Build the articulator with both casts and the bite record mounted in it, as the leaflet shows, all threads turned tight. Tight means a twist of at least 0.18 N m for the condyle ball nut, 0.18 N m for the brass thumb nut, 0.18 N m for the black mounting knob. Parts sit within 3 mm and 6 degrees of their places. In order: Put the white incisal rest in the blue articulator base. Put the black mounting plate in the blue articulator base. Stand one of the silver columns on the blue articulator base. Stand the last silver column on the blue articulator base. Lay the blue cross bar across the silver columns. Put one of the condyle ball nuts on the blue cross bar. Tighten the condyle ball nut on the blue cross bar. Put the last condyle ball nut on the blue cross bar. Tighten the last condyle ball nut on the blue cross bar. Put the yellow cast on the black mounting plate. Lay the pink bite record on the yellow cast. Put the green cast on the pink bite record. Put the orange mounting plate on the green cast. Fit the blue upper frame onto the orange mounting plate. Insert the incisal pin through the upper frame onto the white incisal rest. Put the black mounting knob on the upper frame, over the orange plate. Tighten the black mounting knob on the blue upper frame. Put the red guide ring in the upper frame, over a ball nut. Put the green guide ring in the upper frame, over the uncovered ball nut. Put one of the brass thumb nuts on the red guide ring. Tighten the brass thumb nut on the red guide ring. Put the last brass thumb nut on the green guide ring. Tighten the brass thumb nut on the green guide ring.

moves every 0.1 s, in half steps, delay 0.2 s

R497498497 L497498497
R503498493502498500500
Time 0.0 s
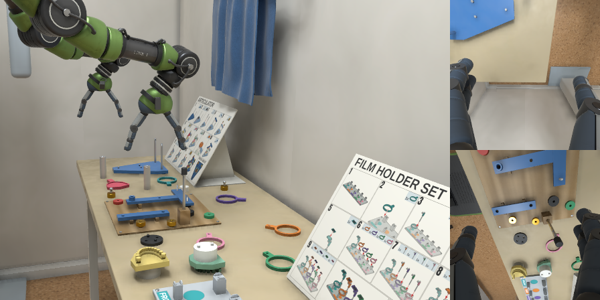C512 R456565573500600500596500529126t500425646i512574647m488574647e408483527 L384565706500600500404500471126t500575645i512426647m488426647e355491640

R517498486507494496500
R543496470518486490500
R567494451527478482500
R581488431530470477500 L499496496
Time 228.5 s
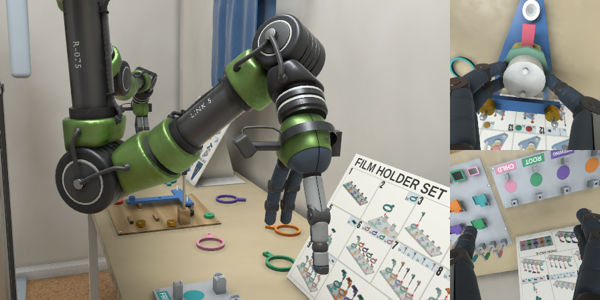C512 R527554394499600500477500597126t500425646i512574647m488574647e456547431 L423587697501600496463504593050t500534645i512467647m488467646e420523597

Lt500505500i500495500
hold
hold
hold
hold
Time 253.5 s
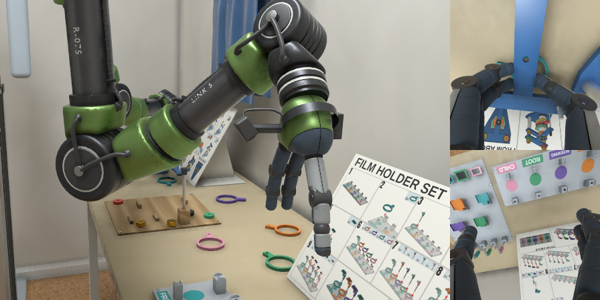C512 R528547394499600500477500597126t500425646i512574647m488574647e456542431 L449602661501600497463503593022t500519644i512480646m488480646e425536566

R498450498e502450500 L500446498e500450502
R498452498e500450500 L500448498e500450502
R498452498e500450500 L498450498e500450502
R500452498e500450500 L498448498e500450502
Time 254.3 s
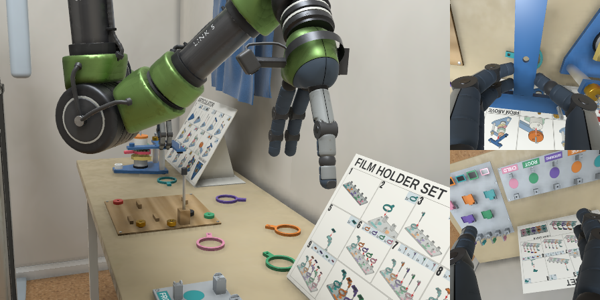C512 R528529394499600500477500597126t500425646i512574647m488574647e457524430 L449582661501600497463503593022t500519644i512480646m488480646e425518566

R498452498e500450500 L500448498e500450502
R498456498e498450500 L498452498e500450502
R498464498e492452502 L498462498e500450502
R500478498e494466501 L498476498e500466502
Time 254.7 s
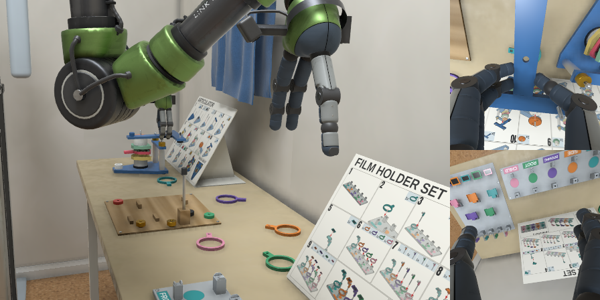C512 R528520394499600500477499597126t500425646i512574647m488574647e457515430 L449573661501600497463503593022t500519644i512480646m488480646e425509566

hold
hold
hold
B500501500
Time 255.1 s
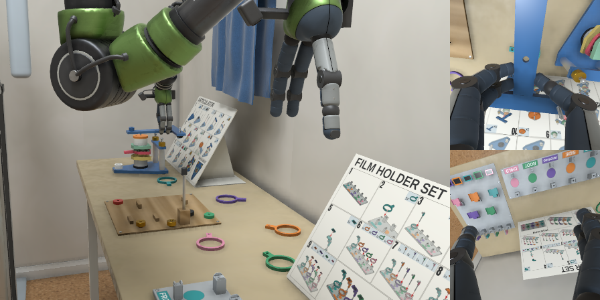C512 R528516394499600500477499597126t500425646i512574647m488574647e456509431 L449570661501600497463503593022t500519644i512480646m488480646e425502566

R497498497 B499508500
B497520499
B494534498
B493544498
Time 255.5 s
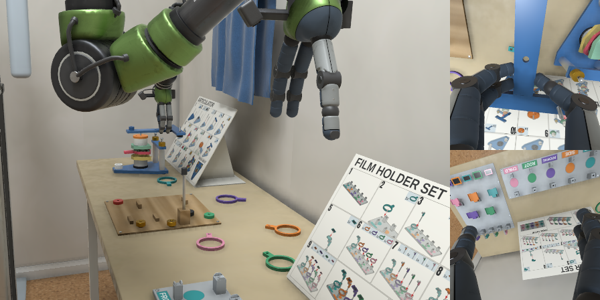C512 R527517395499600501477499597126t500425646i512574647m488574647e455509432 L449569662501600497463503593022t500519644i512480646m488480646e424502567

B492551498
B491554498
B491553498
B493548498
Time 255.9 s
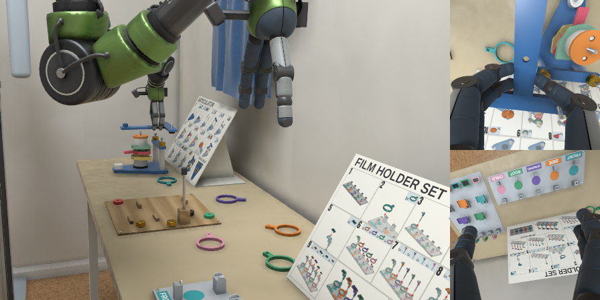C512 R515516413499600500478500597126t500425646i512574647m488574647e445509447 L439570680501600497463503593022t500519644i512480646m488480646e416502583

B494539498
B496528499
B498515500
hold
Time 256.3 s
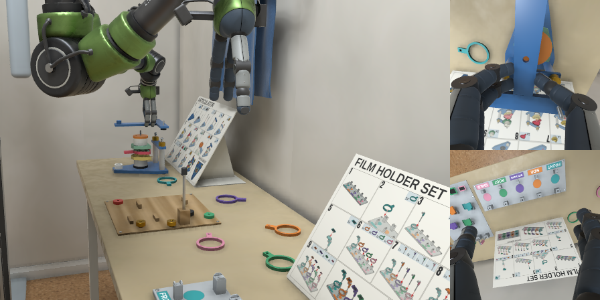C512 R505515430500600500478500598126t500425646i512574647m488574647e435509465 L430570698501600497464504593022t500519644i512480646m488480646e406503601

Lt500479492m500522491
hold
hold
hold
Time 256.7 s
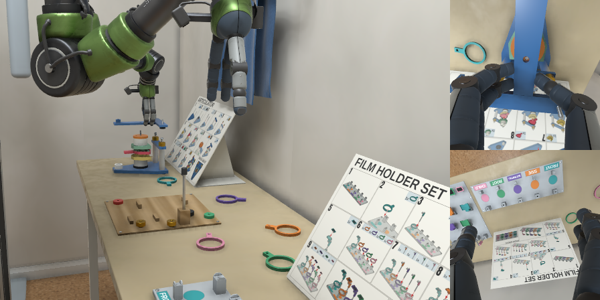C512 R505516430499600500478499598126t500425646i512574647m488574647e433509468 L430570699501600497464503593022t500519644i512480646m488481646e404503604

hold
hold
hold
hold
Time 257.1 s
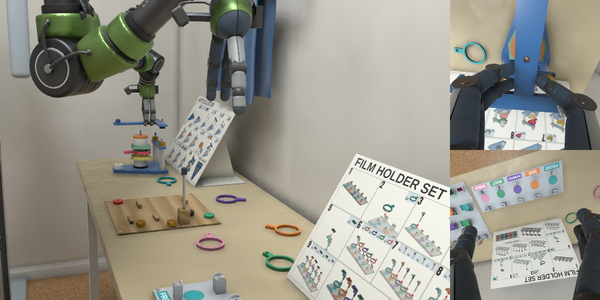C512 R504516431499600500478500598126t500425646i512574647m488574647e433509468 L429570699501600497464503593022t500520645i512481645m488481646e404502604

hold
L499508494
L499522494502502498500
L499526496
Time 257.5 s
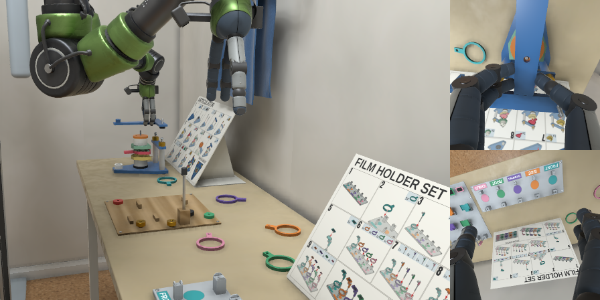C512 R504516431499600500478499598126t500425646i512574647m488574647e433509469 L429570699501600497464503593022t500520645i512481645m488481646e404502604

L500520498
L500512498502502500500
L499508496
L499508496
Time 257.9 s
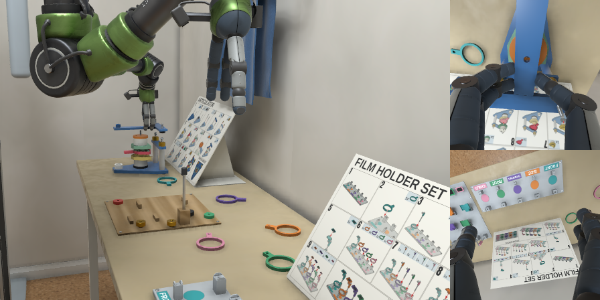C512 R504516431499600500478500598126t500425646i512574647m488574647e433509469 L429575699502600497465503594022t500520645i512481645m488481646e404503604

L499508496
hold
L500502498
hold
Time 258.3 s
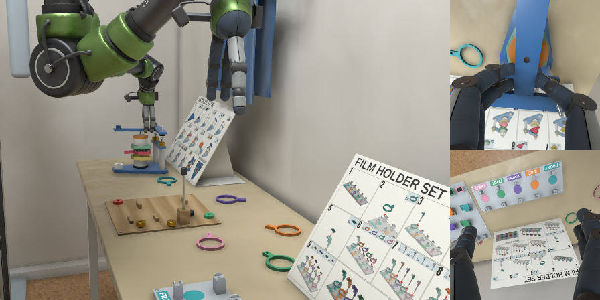C512 R504516431499600500478499598126t500425646i512574647m488574647e433509469 L430576698502600498465503594022t500520645i512481645m488481646e404503604

hold
hold
hold
hold
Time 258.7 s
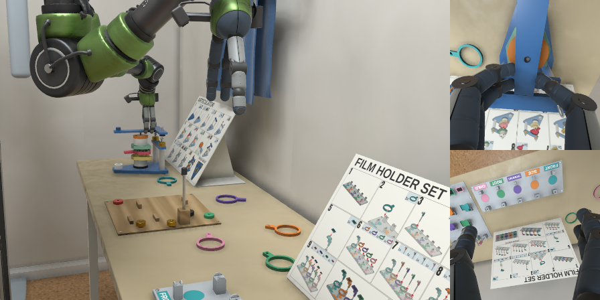C512 R504516431499600500478500598126t500425646i512574647m488574647e433509469 L430577698502600498465503594022t500520645i512481645m488481646e404502604

L497494497
Li500518493m500520491
hold
hold
L499504496
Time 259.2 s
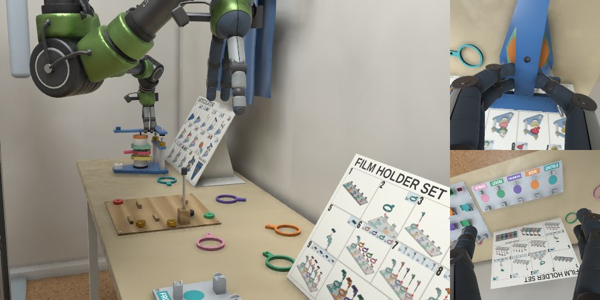C512 R504516431499600500478500598126t500425646i512574647m488574647e433509469 L430577698502600498465503594022t500520645i512481645m488481646e404503604

L499510496
L500512498
L498510498
L498506498
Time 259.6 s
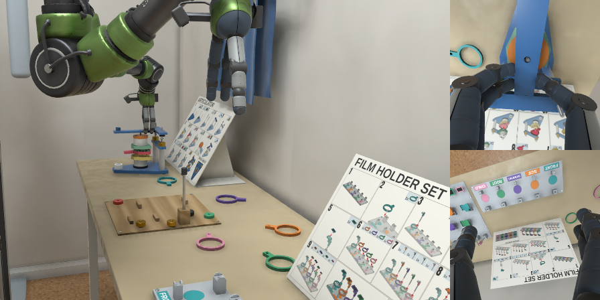C512 R504516431499600500478500598126t500425646i512574647m488574647e433509469 L430578698502600498465503594022t500520645i512481645m488482646e404503604

hold
hold
hold
Lt500488496i500509497m500510496
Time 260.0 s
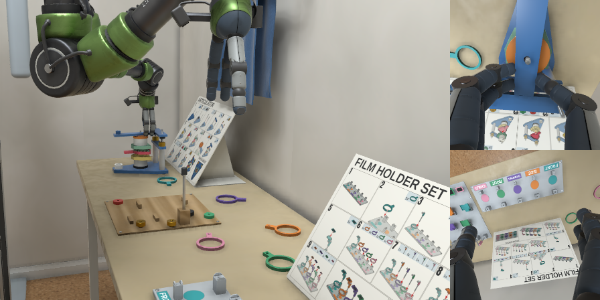C512 R504516431499600500478500598126t500425646i512574647m488574647e433509469 L429580698502600498465503594022t500520645i512481645m488482646e404502604

Lt500499500i500501500m500501500
Lt500502500i500499500m500499500
Lt500502500i500497500m500498500
Lt500503500i500496500m500496500
Lt500506499i500493500m500493500
Lt500507500i500494501m500493501
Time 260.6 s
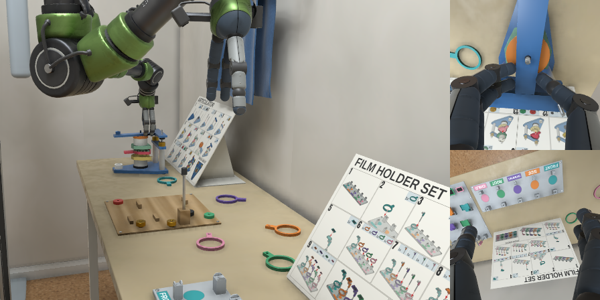C512 R504516431499600500478499598126t500425646i512574647m488574647e433509469 L429579698502600498465503594027t500524645i512480645m488480646e404502604

Lt500504500i500495501
Lm500497501
Lm500498500
L500488498i500499500
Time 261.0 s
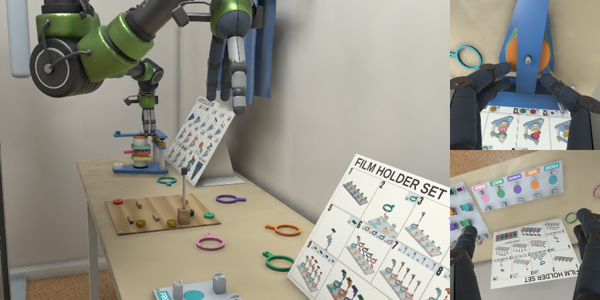C512 R504516431499600500478499598126t500425646i512574647m488574647e433509469 L430579698502600498465503594040t500530645i512472646m488473647e404502604

L500468498
L500452498
L498444498
L498454498
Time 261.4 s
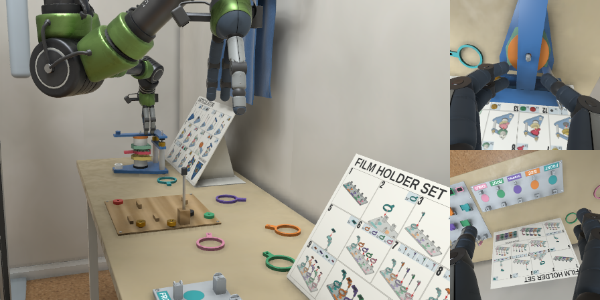C512 R504516431499600500478500598126t500425646i512574647m488574647e433509469 L430576698502600498465502594041t500530645i512471646m488471647e404503604

L498472498
hold
hold
hold
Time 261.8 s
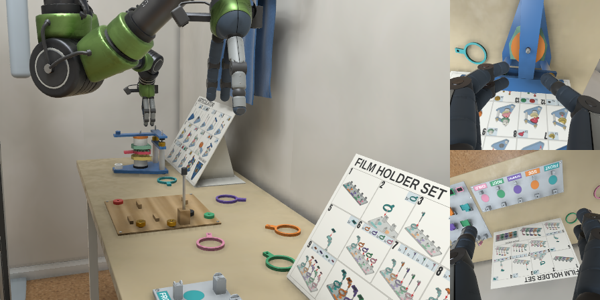C512 R504516431499600500478499598126t500425646i512574647m488574647e433509469 L429569698502600498465502594041t500530645i512471646m488471647e403503603

hold
L508498478t500496500i500504500m500504500
L517496455500498500500i500505500m500505500
L531494424t500500501i500501500m500501500
L541492403t500494499i500505499m500505499
L545492388498502500500t500498500i500501500m500501500
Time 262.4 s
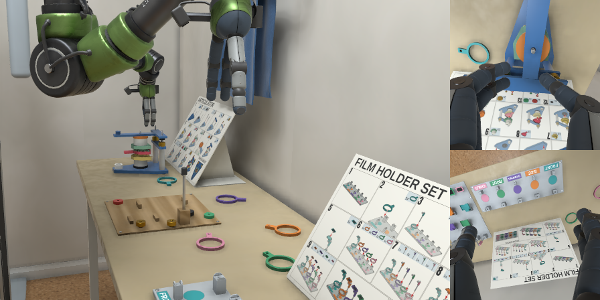C512 R504516431499600500478500598126t500425646i512574647m488574647e433509469 L431569695502600498465503594036t500527645i512474646m488474647e403504600

L547492384t500493498i500505499m500505499
L548492381498504500500t500501500i500500501m500500501
L546494380498504500500
L546494380498506500500t500503501
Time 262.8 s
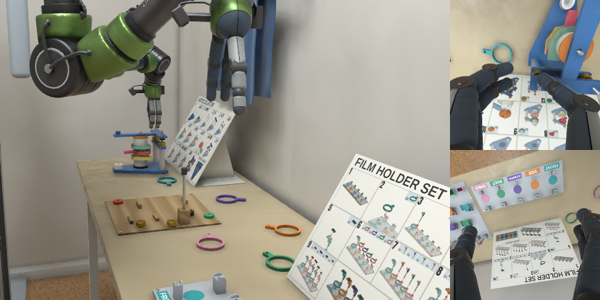C512 R504516431499600500478500598126t500425646i512574647m488574647e433509469 L439568677502600498465502594030t500524645i512477646m488477646e400507587

L544494380498508500500i500499500m500499500
L544494380498510500500
L544494380498512500500
L543492378498514498500
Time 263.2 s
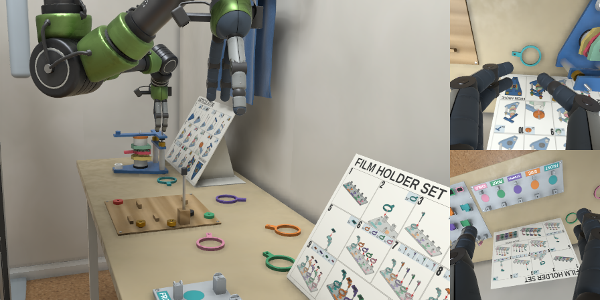C512 R504516431499600500478500598126t500425646i512574647m488574647e433509469 L447567655501600498469502595032t500525645i512476647m488476647e395509576

L541492379498516498500
L539494379496518499500
L539494379496520499500
L539494379496520499500
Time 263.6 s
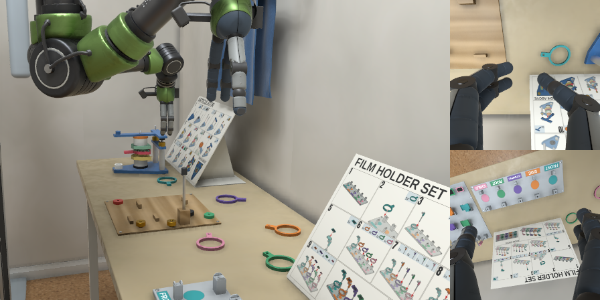C512 R504516430499600500478499598126t500425646i512574647m488574647e433509469 L455566633500600498477502597032t500525645i512476647m488476647e387509570

L539494377498522500500
L539494377498524500500
L539492377496526499500
L537492377496526499500
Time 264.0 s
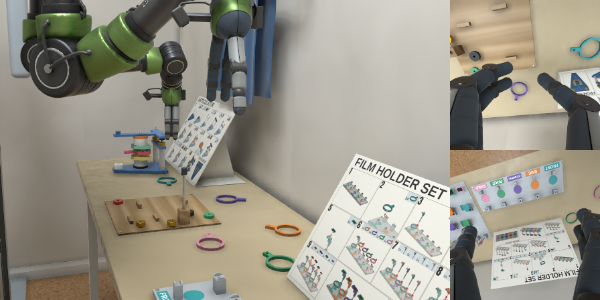C512 R504516430499600500478499598126t500425646i512574647m488574647e433509468 L462565612500600497489503599032t500525645i512476647m488476647e382508570

L537492376496526499500
L537494376496524499500
L537492376496524499500
L534492380498522498500
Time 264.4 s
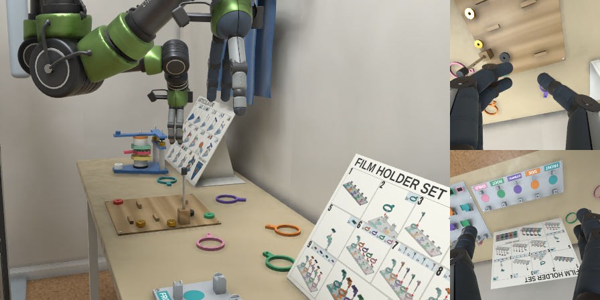C512 R505516430499600500478499598126t500425646i512574647m488574647e433509468 L469563590499600496505504600032t500525645i512476647m488476647e383508572

L529496389498520500500
L521508418498514500500
L513518448496510501500
L507516476
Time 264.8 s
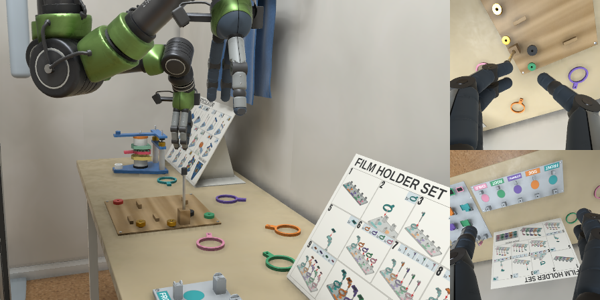C512 R505516430499600500478499598126t500425646i512574647m488574647e433509468 L476562568499600496518504598032t500525645i512476647m488476647e389509573

hold
hold
hold
hold
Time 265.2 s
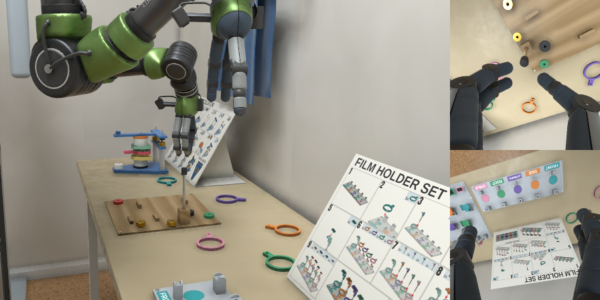C512 R505516430499600501478499598126t500425646i512574647m488574647e433509468 L478565561498600495522505597032t500525645i512476647m488476647e392509572

hold
hold
L498500500
L497502503
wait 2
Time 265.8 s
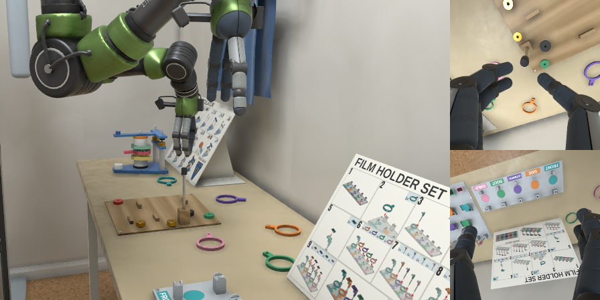C512 R505516430499600501478499598126t500425646i512574647m488574647e433509468 L478565561498600495522506597032t500525645i512476647m488476647e392509572

hold
L498518500
L497536503
L497554503500500498500
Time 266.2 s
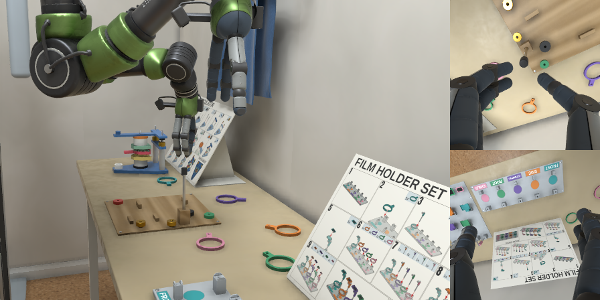C512 R504516430499600500478499598126t500425646i512574647m488574647e433509468 L478565562498600495522506597032t500525645i512476647m488476647e392509572

L497558503
L496552501
L498538500
L498520500
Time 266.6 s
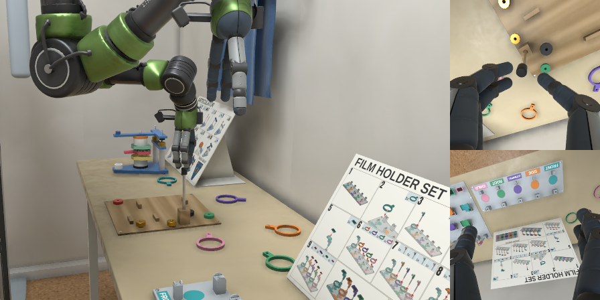C512 R505516430499600501478499598126t500425646i512574647m488574647e433509469 L477575562499600495522506597032t500525645i512476647m488476647e392509572

hold
hold
hold
Lt500496500i500505500m500505500
Lt500495500
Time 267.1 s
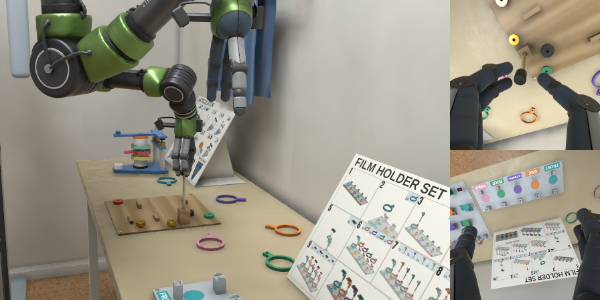C512 R505516430499600501478499598126t500425646i512574647m488574647e433509468 L477578562499600494522506597032t500525645i512476647m488476647e392509572

Li500505500m500505500
Lt500495500i500505500m500506500
Lt500495500i500505500m500506500
Lt500495500i500505500m500506500
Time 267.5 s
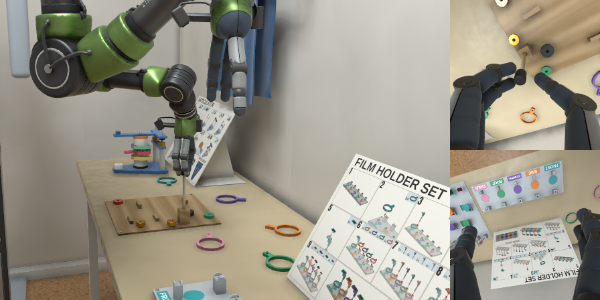C512 R504516430499600500478499598126t500425646i512574647m488574647e433509468 L477578562499600494522506597023t500521645i512481647m488481647e392509572

Lt500495500i500505500m500506500
Lt500495500i500505500m500506500
L498500500t500495500i500506500m500506500
Lt500501500i500506500m500503500
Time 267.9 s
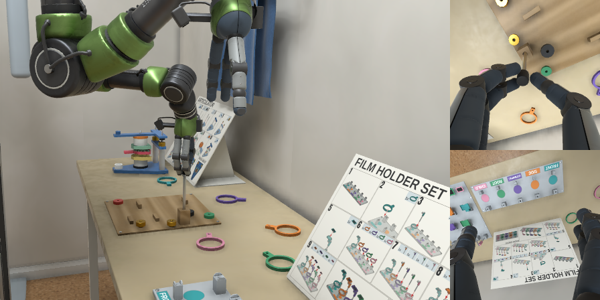C512 R505516430499600501478499598126t500425646i512574647m488574647e433509468 L477578562499600494522506597010t500515645i512487647m488488647e392509572

Lt500495498i500505498m500505498
Lt500488495i500508496m500508496
L498496500t500483492i500510494m500511494
L498482500i500511495
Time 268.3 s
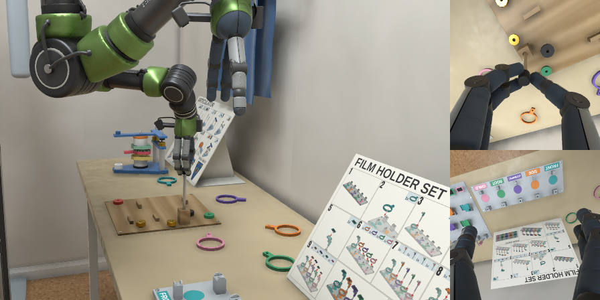C512 R504516430499600501478499598126t500425646i512574647m488574647e433509468 L477579562499600494522506597006t500514646i512490647m488491647e392509572

L498464500t500485493i500513494m500511495
L498450500
L497446505500498500500
L494448520500494500500
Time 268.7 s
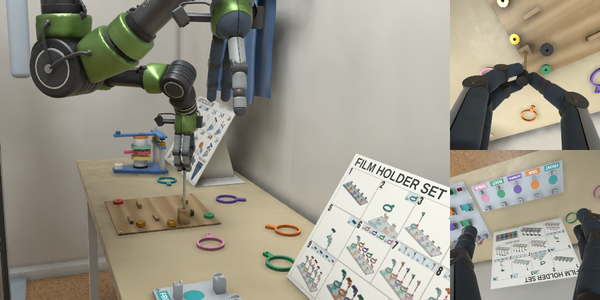C512 R505516430499600500478499598126t500425646i512574647m488574647e433509469 L477575562499600494522506597004t500511644i512489646m488492646e392509572

L488454541502486500500
L481460574502474502500
L473466602502462502500
L466470620500456502500
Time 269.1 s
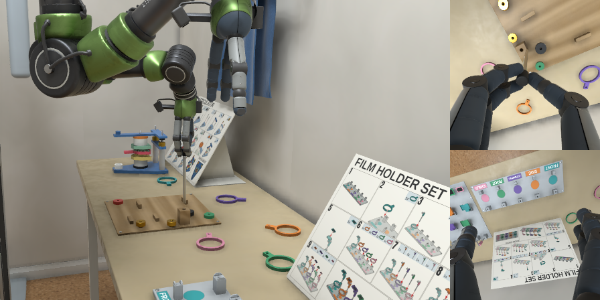C512 R505516430499600501478499598126t500425646i512574647m488574647e433509468 L476566567500600495517505598004t500511644i512489646m488492646e390509573

L461472625502454500500
L459472625502452500500
L455472624502452502500
L453472623502452502500
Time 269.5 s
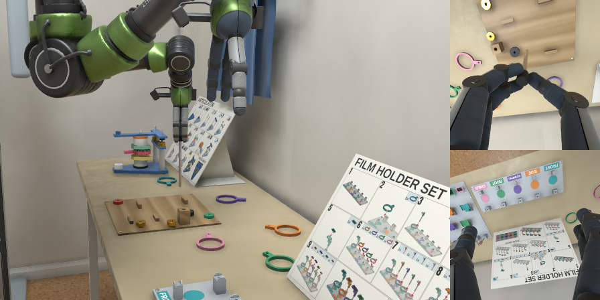C512 R504516430499600501478499598126t500425646i512574647m488574647e433509469 L471561588500600495490505599003t500511644i512489646m488492646e387509573

L448472622502452502500
L446472620504452501500
L444472618504452501500
L439474617502452502500
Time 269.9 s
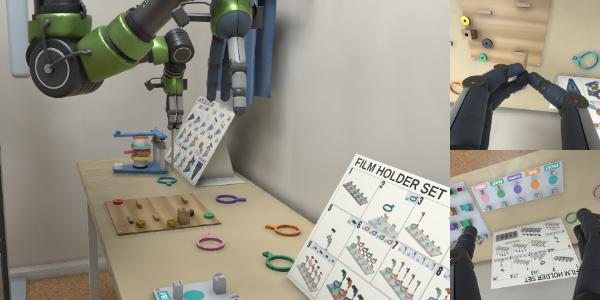C512 R504516430499600501478499598126t500425646i512574647m488574647e433509469 L463556610502600495462505592003t500511644i512489646m488492646e386509571

L437474618502452502500
L435474616502454500500
L430474613502456500500
L428472612502458500500
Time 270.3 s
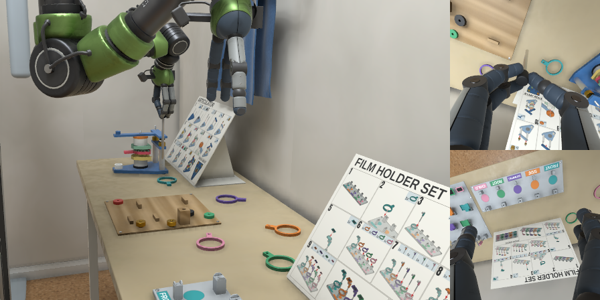C512 R504516430499600501478499598126t500425646i512574647m488574647e433509469 L452551631502600496436504577003t500511644i512489646m488492646e390509572

L425472608502460502500
L423472607502462502500
L418474606500462502500
L416474604500464500500
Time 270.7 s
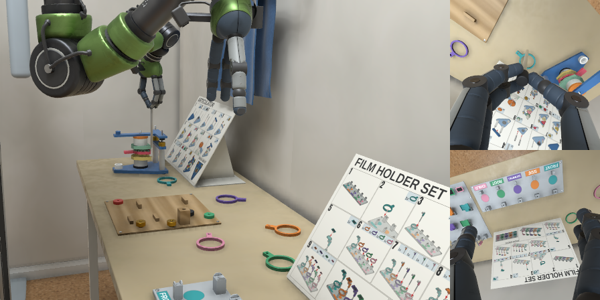C512 R504516431499600501478499598126t500425646i512574647m488574647e433509468 L440546650504600497419505558003t500511644i512489646m488492646e396509577

L413474600500464500500
L410474597502466500500
L408472595502468502500
L407472590502470502500
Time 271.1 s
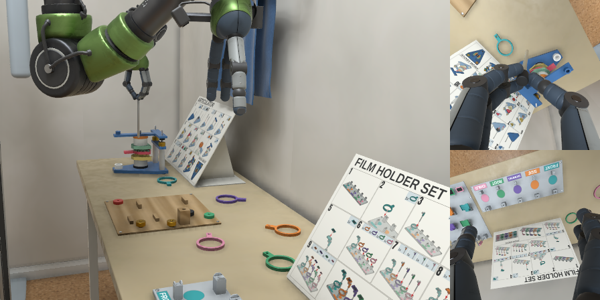C512 R504516431499600501478499598126t500425646i512574647m488574647e433509468 L425542669505600498408505538003t500511644i512489646m488492646e400507588

L409474583500472500500
L424484565500478500500t500486494i500514494m500510496
L443492547502484500500
L467504526
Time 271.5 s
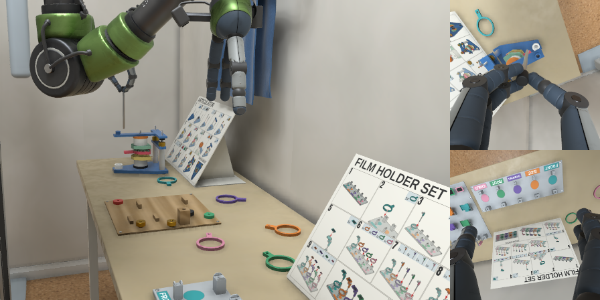C512 R504516431499600500478499598126t500425646i512574647m488574647e433509469 L409538685505600499402506520003t500511644i512489646m488492646e400504600

L484510510
L496510499500498502500
hold
hold
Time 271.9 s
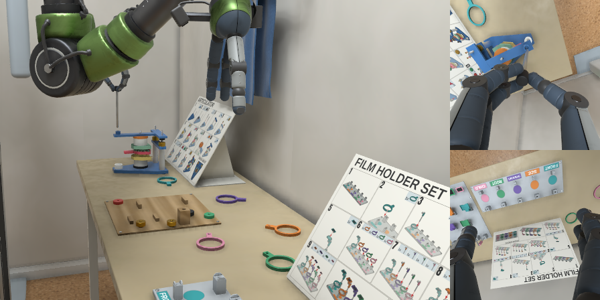C512 R504516431499600500478500598126t500425646i512574647m488574647e433509469 L403539690506600499401506515003t500511644i512489646m488492646e399503606

hold
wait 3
L499496496
hold
hold
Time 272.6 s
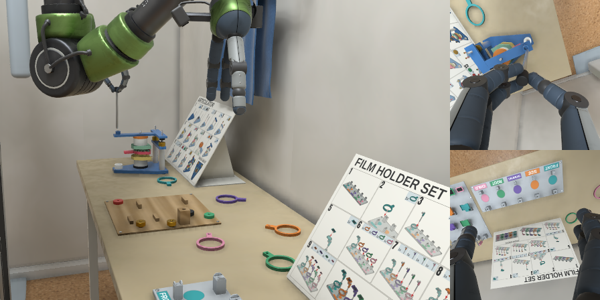C512 R504516431499600500478500598126t500425646i512574647m488574647e433509469 L403539690505600499401505515003t500511644i512489646m488492646e399503605

hold
L499504496500500498500
L501510494499500496500
L501512494
L499510496
